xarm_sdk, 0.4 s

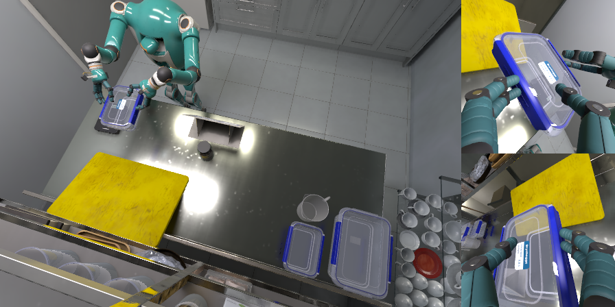R 675 50 1255, 69 37 -62, 7 -89 -46, 69, tips 0 -43 145, 12 42 147, -12 45 147. L 633 181 1244, 47 -70 -53, -45 -71 54, 56, tips 0 37 145, 12 -38 147, -12 -36 146. Base. Camera 1113 895 2246, -33 -14 -93, -31 95 -4
right.set_servo_cartesian([675.1, 49.6, 1255.2, -143.7, -39.3, -20.7])
right.set_gripper_position(464)
right.move_thumb(0.0, -42.7, 145.2)
right.move_index(11.5, 42.0, 146.7)
right.move_middle(-11.5, 44.6, 146.8)
left.set_servo_cartesian([632.7, 181.4, 1244.3, 134.9, -40.9, 0.8])
left.set_gripper_position(379)
left.move_thumb(0.0, 36.7, 145.4)
left.move_index(11.5, -37.6, 146.6)
left.move_middle(-11.5, -35.7, 146.4)
base.move(0.0, 0.0, 0.0)

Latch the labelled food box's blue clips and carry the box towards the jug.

right.set_servo_cartesian([673.3, 56.7, 1255.9, -142.6, -39.0, -21.1])
right.set_gripper_position(361)
right.move_index(11.5, 42.4, 146.7)
right.move_middle(-11.5, 17.3, 142.8)
left.set_servo_cartesian([632.4, 174.7, 1245.3, 134.0, -41.3, 0.6])
left.set_gripper_position(276)
left.move_thumb(0.0, 36.8, 145.4)
left.move_index(11.5, -22.5, 145.7)
left.move_middle(-11.5, -29.0, 146.4)
base.move(0.1, -0.1, 0.0)
